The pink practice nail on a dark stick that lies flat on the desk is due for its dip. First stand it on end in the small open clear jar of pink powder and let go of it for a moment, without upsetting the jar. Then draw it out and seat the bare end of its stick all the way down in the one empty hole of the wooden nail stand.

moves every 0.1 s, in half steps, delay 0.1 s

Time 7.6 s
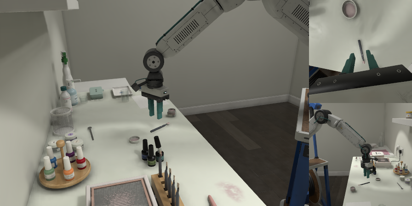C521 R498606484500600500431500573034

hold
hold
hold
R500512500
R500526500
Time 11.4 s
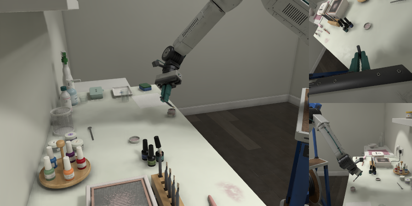C521 R508593499475561424420531551007

R511490526477512528500
R509492527478514529500
R509492527481516529500
R511494528484518527500
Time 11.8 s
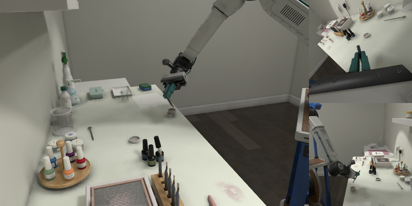C521 R510591505457540419419522554007

R512496530485520528500
R511498531490522530500
R509500530494524528500
R509500530497524525500
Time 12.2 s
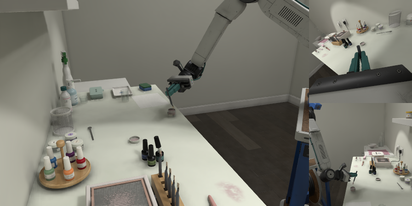C521 R512590512437521425425511565007

R509500527497522523500
R508500523498518518500
R505502517500512511500
R503502509500506506500
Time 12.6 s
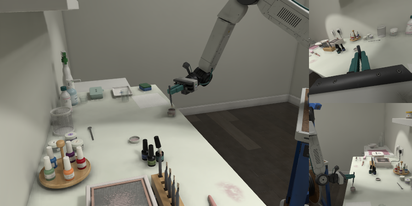C521 R514590517424509435435501576007

hold
hold
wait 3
R500498497
hold
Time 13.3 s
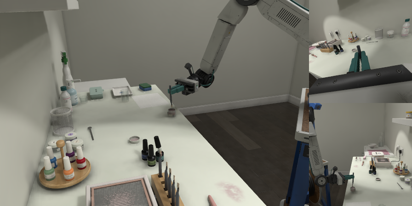C521 R514591518423508436436500577007

hold
hold
R500508500
R500518500
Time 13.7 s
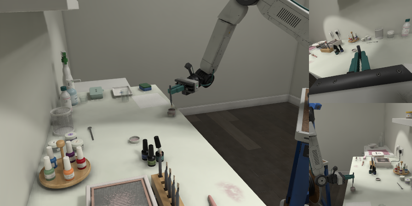C521 R514591518423508436436500577007

R500524500
R500524500
R501524501
R501522501499500501500
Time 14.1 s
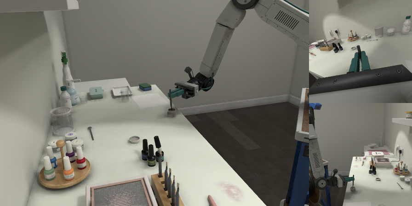C521 R514597518423508436436500577007

R500516500
R500512500500500500521
hold
hold
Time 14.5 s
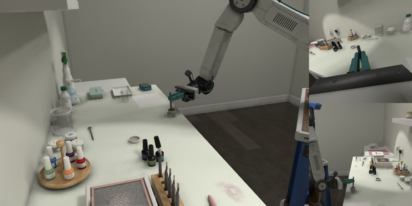C521 R514599518423507436436500577007

hold
hold
hold
R499502499
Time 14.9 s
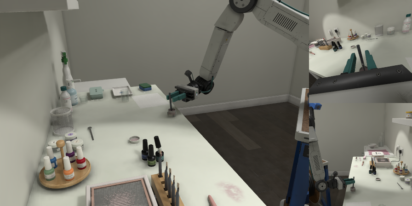C521 R514599518423507436436500577028

R492512491501500499500
R483522486503500497500
R479526481503500497500
R476528481501500496500
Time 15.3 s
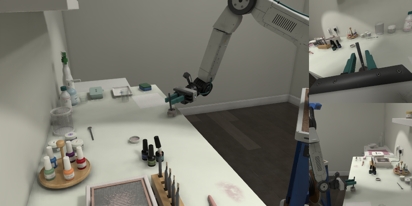C521 R511603515424509436436500577028

R476528481501502496500
R480524483503502497500
R489514491503500497500
hold
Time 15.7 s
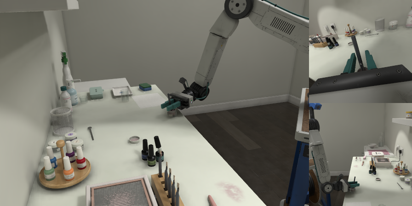C521 R507608512423512437436500577028

R500500500
hold
hold
hold
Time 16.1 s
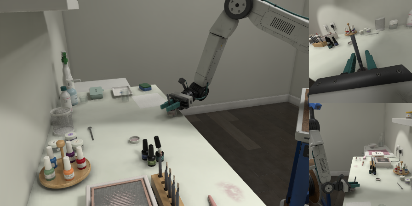C521 R507608512424512437436500577028

hold
hold
hold
hold
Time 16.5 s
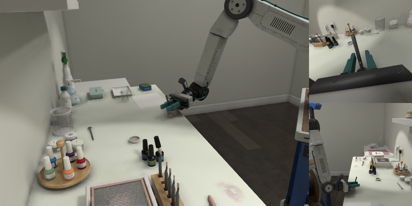C521 R507608512424512437436500577028

hold
hold
R500500500500500500472
hold
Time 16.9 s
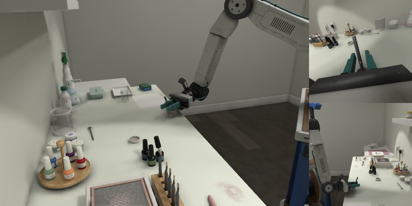C521 R507608512424512437436500577028

hold
hold
hold
hold
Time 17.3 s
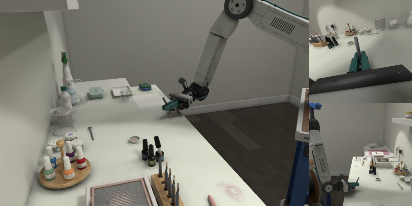C521 R507608512424512437436500577008

hold
hold
hold
hold
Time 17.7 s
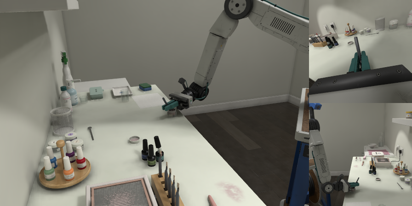C521 R507608512424512437436500577008

hold
hold
hold
hold
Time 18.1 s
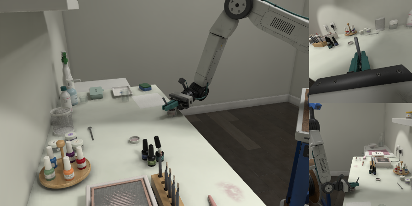C521 R507608512424512437436500577008

hold
hold
hold
hold
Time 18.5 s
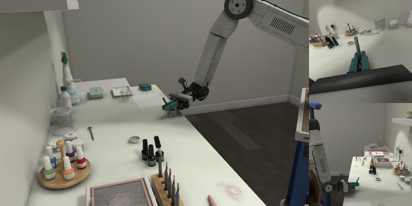C521 R507608512424512437436500577008

hold
hold
hold
hold
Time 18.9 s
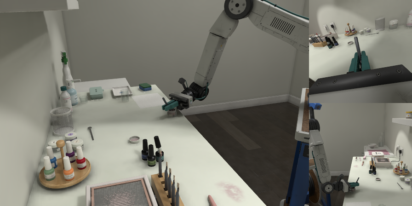C521 R507608512424512437436500577008

hold
hold
hold
hold
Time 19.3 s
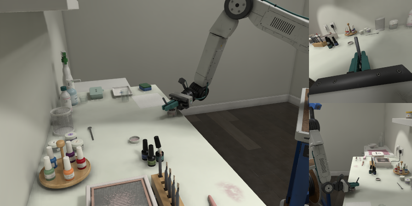C521 R507608512424512437436500577008

hold
hold
hold
hold
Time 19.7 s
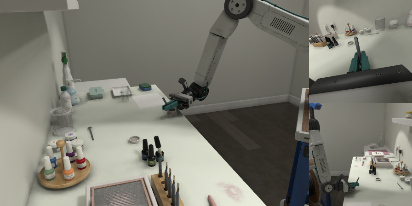C521 R507608512424512437436500577008

hold
R500498500
R499492499
R497486497
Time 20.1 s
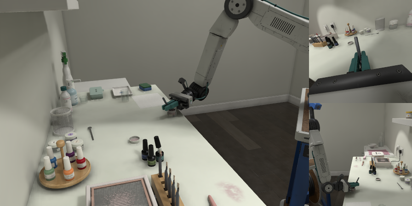C521 R507608512424512437436500577008

R494478494
R493472493
R492458491
R493444487503498500500
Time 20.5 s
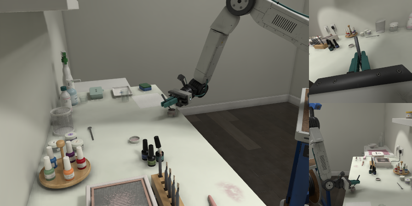C521 R505601510424512437436500577008

R499440470514492497500
R504446452527488493500
R508462442531484492500
R511478442533482493500
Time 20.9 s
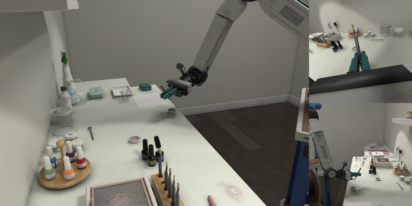C521 R506590501430526434430490571008

R511488445534482495500
R512492449534482498500
R513496451534482498500
R513498451534482498500
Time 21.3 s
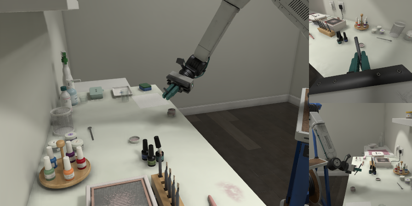C521 R509588490439545434421475556008

R511496451534482501500
R511496453533480502500
R511496453533480502500
R511498453532482505500
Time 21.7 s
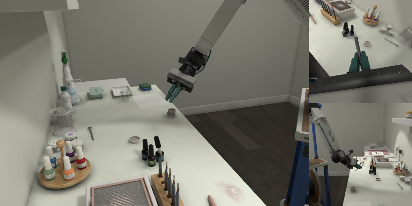C521 R511587479448560439415462536008

R511498453532480505500
R508500456532480505500
R505498456531480506500
R505500456530480508500
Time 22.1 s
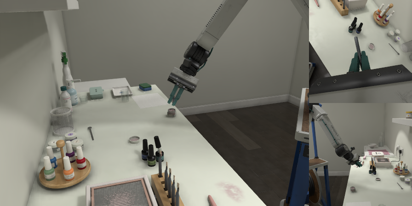C521 R513587469453572448413452512008

R505500456531480509500
R505500456531480509500
R502500456531480509500
R501502458530480510500
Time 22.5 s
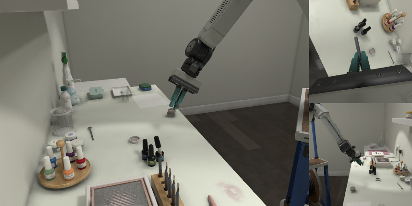C521 R514587459455580459417446487008

R499502456528478512500
R499500456528478512500
R499500456528478512500
R499500456528480512500
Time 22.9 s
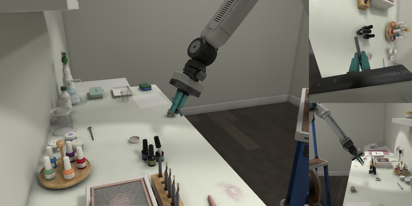C521 R514588450454583470426445461008

R498502455528480515500
R495502455527478516500
R495502455527478516500
R495500455527478516500
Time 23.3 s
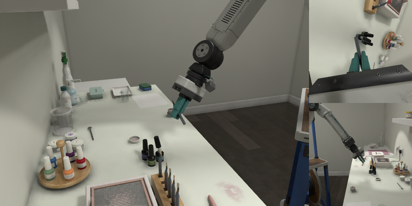C521 R513588440448583479441448439008

R495500452527478516500
R494502453525478517500
R492502452525478517500
R494500450524478519500
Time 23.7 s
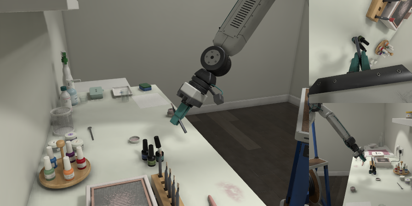C521 R512589429441579486459455421008

R492500449522478520500
R492500449522478520500
R491502448524478522500
R491502448522478523500
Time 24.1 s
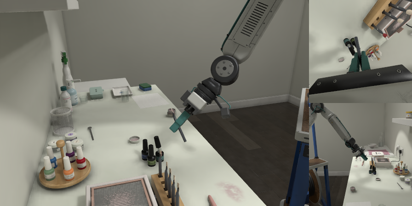C521 R510589418431571489480466408008

R491502448521478522500
R492502446521478522500
R491502445521478524500
R490502443518478524500
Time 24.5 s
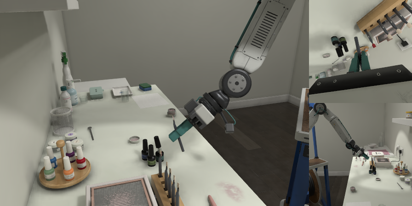C521 R508590406421560487501480402008

R491502442517478526500
R492502443517478526500
R492502449514482523500
R494502459511484520500
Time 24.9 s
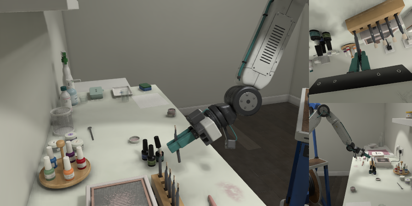C521 R506590394414547481519494402008

R495500472505488514500
R496500484503494509500
R499500493
hold
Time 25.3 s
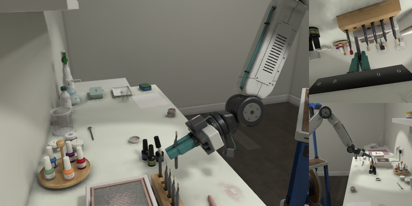C521 R505590389412541477525499403008

hold
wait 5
R489504500
R476510495501500501500
R465518492
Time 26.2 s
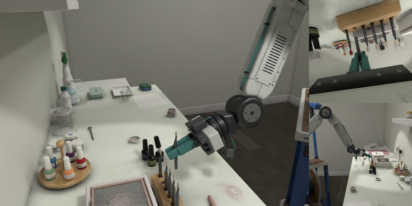C521 R503591389412541477525499403008

R462522492
R472528494
R485528496
R494522497
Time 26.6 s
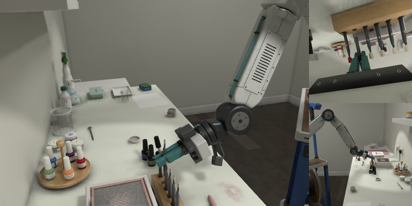C521 R497597387412541477525499403008

R500514500
R500504500
hold
hold
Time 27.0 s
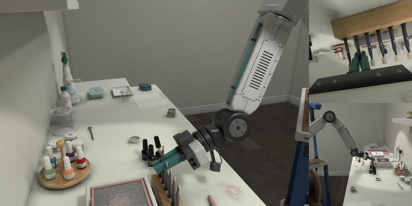C521 R496599387412541477525499403008

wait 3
R501502501
R501508501
R500510500
R500510500
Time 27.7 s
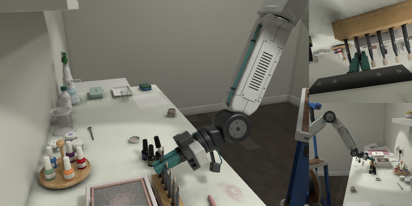C521 R496601388412541477525499403008

R500510500
R500512500
R500510500
R500510500
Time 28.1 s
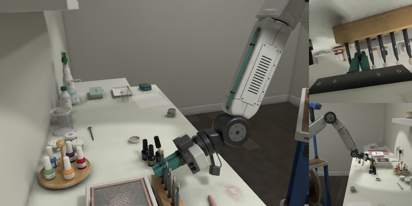C521 R496603387412541477525499403008

R500510500
R500510500
R501510499
R501510499
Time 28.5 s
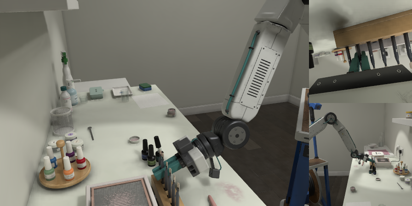C521 R496605387412541477525499403008

R500510500
R500510500
R500510500
R500512500
